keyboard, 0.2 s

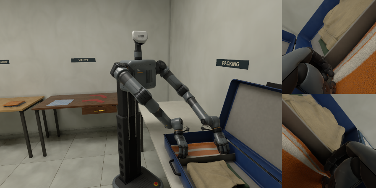R 264 677 951, -14 98 -12, 18 -10 -98, 14, tips 18 33 121, 25 62 123, 6 64 124, -14 64 121. L 548 682 989, 17 98 -7, -4 7 100, 10, tips 18 -36 121, 25 -62 123, 6 -64 124, -14 -64 121. Base. Camera 723, 0 25 97, 100 2 0

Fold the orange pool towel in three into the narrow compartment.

R> d1 r20 w5 z15 L> a2 r20 w4 z18
